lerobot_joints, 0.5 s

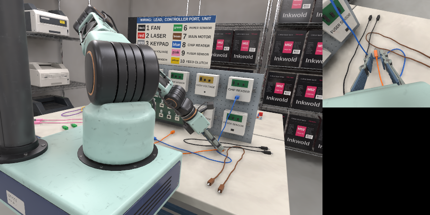R joints -59 69 -57 122 134 10 -53, 549 -73 29, 49 -51 -71, -72 -70 0, 26. Torso joints 417. Base. Camera -254 -241 369, 85 46 -24, 49 -87 7
{"j1.pos": -59.3, "j2.pos": 69.3, "j3.pos": -57.1, "j4.pos": 122.5, "j5.pos": 133.9, "j6.pos": 10.2, "j7.pos": -52.9, "grip.pos": 19, "t1.pos": 417.5, "forward.pos": 0.0, "left.pos": 0.0, "turn_left.pos": 0.0}

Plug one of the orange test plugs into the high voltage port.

{"j1.pos": -56.2, "j2.pos": 66.5, "j3.pos": -53.3, "j4.pos": 119.8, "j5.pos": 132.5, "j6.pos": 3.7, "j7.pos": -51.3, "grip.pos": 19, "t1.pos": 417.4, "forward.pos": 0.2, "left.pos": 0.0, "turn_left.pos": 0.0}
